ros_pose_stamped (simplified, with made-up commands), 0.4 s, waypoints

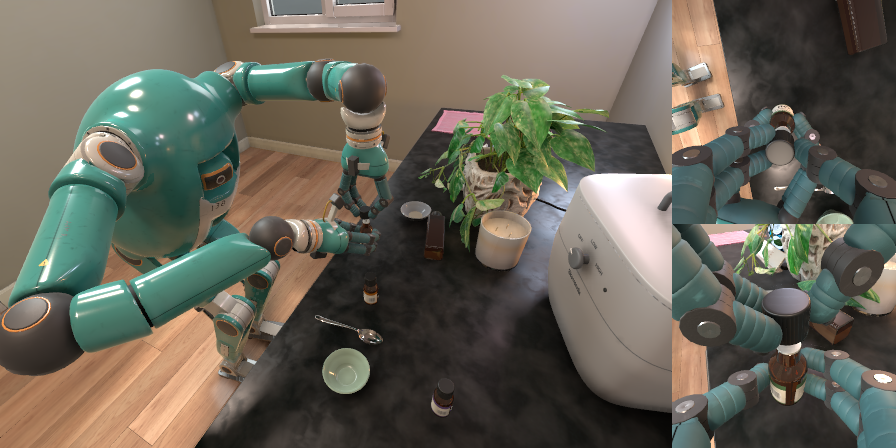R 543 -103 96, 47 73 -49, 84 -54 1, 19, tips 0 -16 144, 12 20 146, -12 21 146. L 549 -105 161, -1 2 -100, 94 -35 -1, 13, tips 0 15 145, 12 -15 146, -12 -16 146. Camera 675 -627 552, -27 74 -62, 96 28 -8
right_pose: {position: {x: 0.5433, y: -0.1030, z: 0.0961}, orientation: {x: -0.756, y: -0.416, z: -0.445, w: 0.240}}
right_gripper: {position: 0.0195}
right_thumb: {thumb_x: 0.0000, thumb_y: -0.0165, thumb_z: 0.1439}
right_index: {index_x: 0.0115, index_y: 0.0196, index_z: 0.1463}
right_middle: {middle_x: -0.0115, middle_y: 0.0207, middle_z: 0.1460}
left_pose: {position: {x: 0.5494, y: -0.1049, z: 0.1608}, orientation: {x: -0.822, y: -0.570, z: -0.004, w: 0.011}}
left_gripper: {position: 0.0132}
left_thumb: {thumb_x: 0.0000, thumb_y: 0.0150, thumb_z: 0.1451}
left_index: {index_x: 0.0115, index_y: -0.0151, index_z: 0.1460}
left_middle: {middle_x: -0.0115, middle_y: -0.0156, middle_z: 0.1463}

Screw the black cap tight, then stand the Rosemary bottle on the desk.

right_pose: {position: {x: 0.5432, y: -0.1030, z: 0.0963}, orientation: {x: -0.756, y: -0.416, z: -0.445, w: 0.240}}
right_gripper: {position: 0.0048}
right_thumb: {thumb_x: 0.0000, thumb_y: 0.0124, thumb_z: 0.1280}
right_index: {index_x: 0.0115, index_y: -0.0068, index_z: 0.1348}
right_middle: {middle_x: -0.0115, middle_y: -0.0072, middle_z: 0.1336}
left_pose: {position: {x: 0.5513, y: -0.1049, z: 0.1517}, orientation: {x: -0.822, y: -0.570, z: -0.004, w: 0.022}}
left_gripper: {position: 0.0000}
left_thumb: {thumb_x: 0.0000, thumb_y: 0.0070, thumb_z: 0.1420}
left_index: {index_x: 0.0115, index_y: -0.0098, index_z: 0.1441}
left_middle: {middle_x: -0.0115, middle_y: -0.0093, middle_z: 0.1442}
